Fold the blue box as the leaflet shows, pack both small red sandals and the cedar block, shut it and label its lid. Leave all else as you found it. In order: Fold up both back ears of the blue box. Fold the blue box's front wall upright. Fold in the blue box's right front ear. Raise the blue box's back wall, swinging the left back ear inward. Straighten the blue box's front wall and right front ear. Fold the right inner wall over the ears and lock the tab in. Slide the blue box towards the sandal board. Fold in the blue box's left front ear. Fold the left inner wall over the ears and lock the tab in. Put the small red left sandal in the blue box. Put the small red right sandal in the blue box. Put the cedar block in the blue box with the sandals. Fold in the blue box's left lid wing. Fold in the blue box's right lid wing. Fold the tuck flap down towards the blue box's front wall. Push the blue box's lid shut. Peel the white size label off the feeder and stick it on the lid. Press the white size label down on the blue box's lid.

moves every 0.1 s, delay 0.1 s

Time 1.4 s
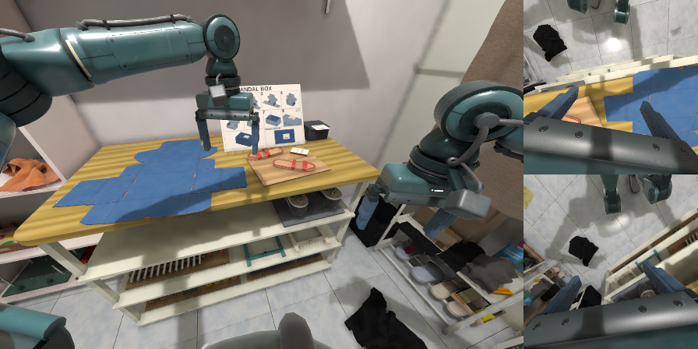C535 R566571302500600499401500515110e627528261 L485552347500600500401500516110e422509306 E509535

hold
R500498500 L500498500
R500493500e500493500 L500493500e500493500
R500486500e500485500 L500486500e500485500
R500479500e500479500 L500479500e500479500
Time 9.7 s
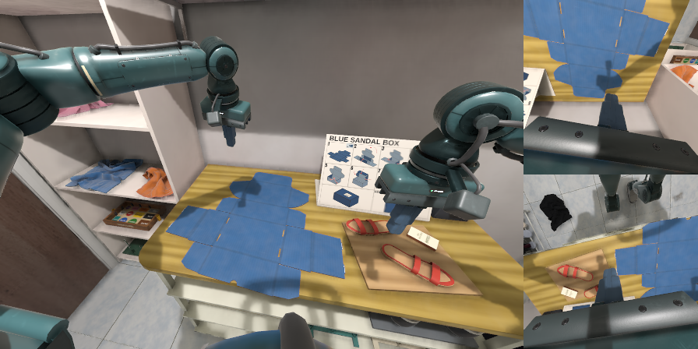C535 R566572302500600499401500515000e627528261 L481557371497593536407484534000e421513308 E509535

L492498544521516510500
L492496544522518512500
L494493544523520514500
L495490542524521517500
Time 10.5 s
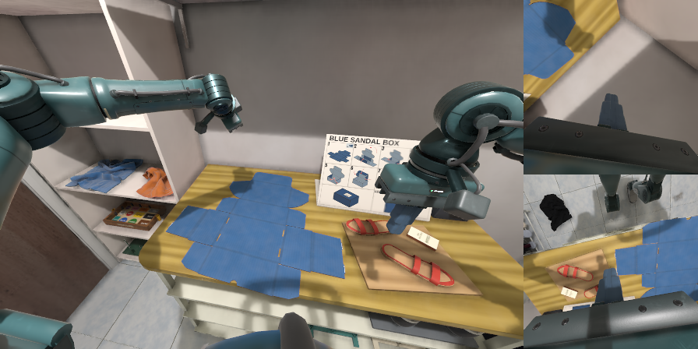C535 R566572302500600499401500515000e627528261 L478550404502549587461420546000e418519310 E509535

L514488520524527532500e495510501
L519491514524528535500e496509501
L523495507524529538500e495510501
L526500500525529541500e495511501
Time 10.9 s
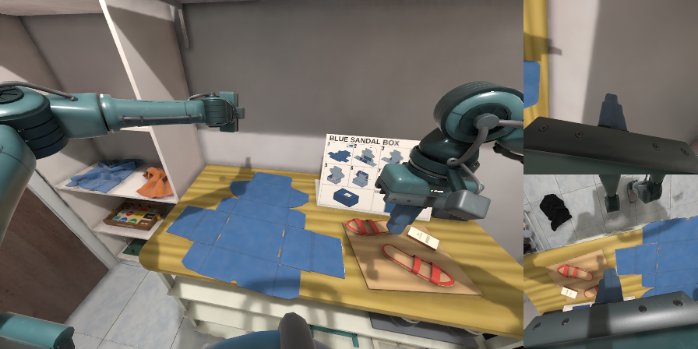C535 R566572302500600499401500515000e627528261 L486546410522522595521404518000e417523310 E509535

L526507495525529544500e495511501
L526512491527529549500e495510500
L523517487529529553500e495509500
L519523485531528555500e495509500
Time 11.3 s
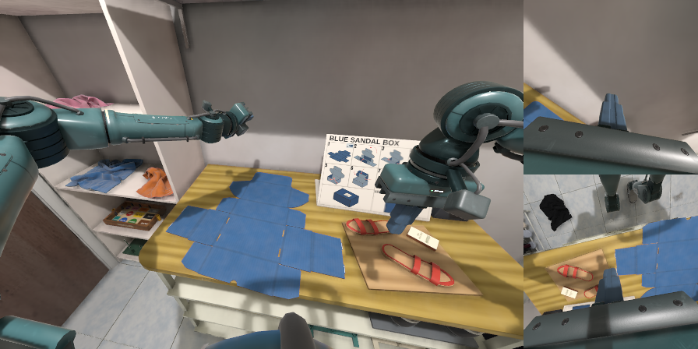C535 R566572302500600499401500515000e627528261 L496551407550512586574443465000e415527310 E509535

L513527484531527555500e495508500
L507534484531527555500
L502537484530527553500
L496542484529527552500
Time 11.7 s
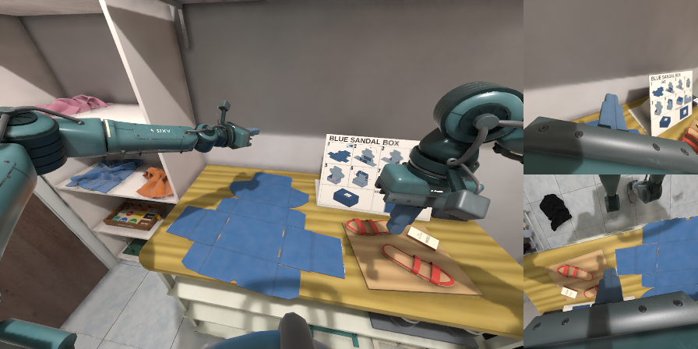C535 R566572302500600499401500515000e627528261 L500564400567524570564528429000e413529310 E509535

L490545485528527550500
L484546486526528549500
L478546488524528547500e497503499
L474544489521527545500e498501499
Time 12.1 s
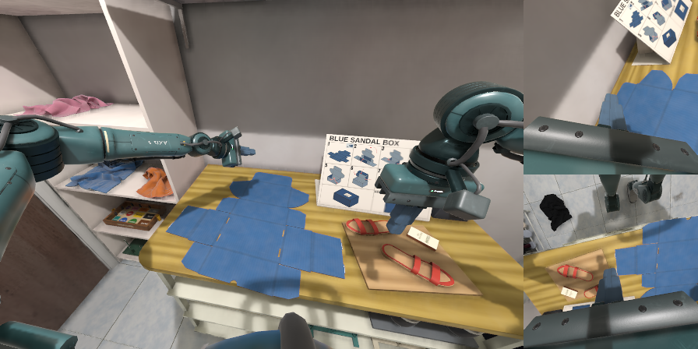C535 R566572302500600499401500515000e627528261 L494583394567549557496578438000e411532309 E509535

L471542491519527543500e498502499
L466540493517526541500e497504499
L464536494514525538500e497503499
L463532495511524535500e497504499
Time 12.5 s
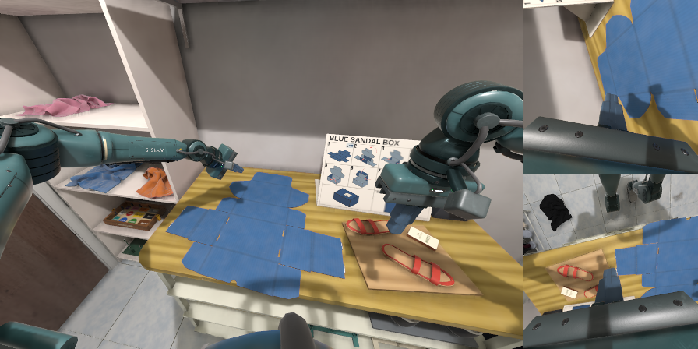C535 R566571302500600499401500515000e627528261 L480600391551571549432568472000e409533309 E509535

L464527496509522533500e498502499
L465524497508520530500e498502499
L467519498506519527500e498502499
L469515499504516524500e498503499
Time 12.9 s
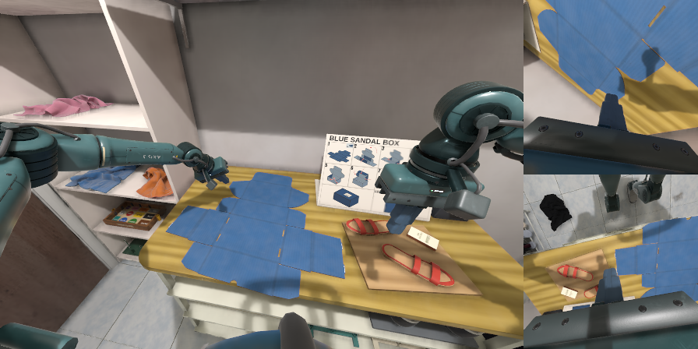C535 R566572302500600499401500515000e627528261 L465610390531583546406533503000e408534308 E509535

L473512500503514521500
L477510499503512518500
L481507499502509514500
L486505500501507510500e498502499
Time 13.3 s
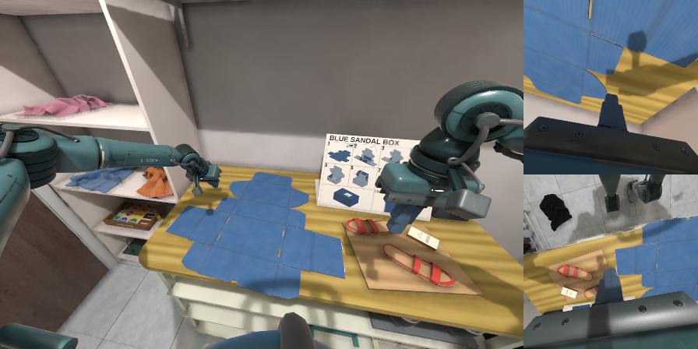C535 R566571302500600499401500515000e627528261 L455614390516588546403507521000e408534308 E509535

L490503501500505507500e498504499
L494502500500502504500
hold
hold
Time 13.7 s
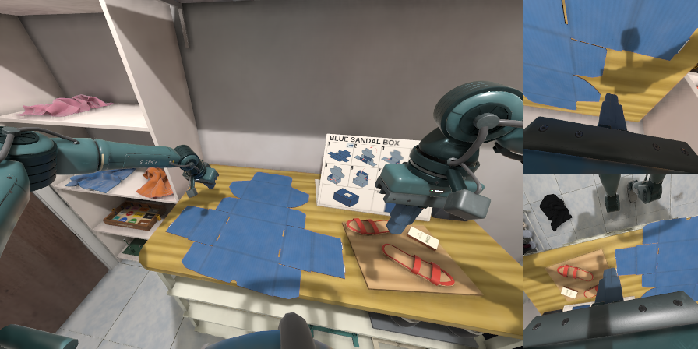C535 R566571302500600499401500515000e627528261 L453615390512588545403500526000e408535308 E509535

L500500499500500500500
hold
L500500500
R498501500499501501500
R494502499498503503500
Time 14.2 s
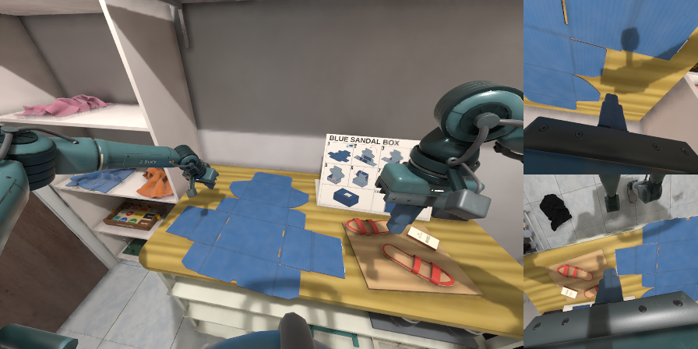C535 R566572302499600499401499516000e627528261 L453615390512588545403500526000e407535308 E509535

R488503498497505505500
R482504497496508508500e498498503
R476505496494512510500e498496503
R471505495491515513500e496497505
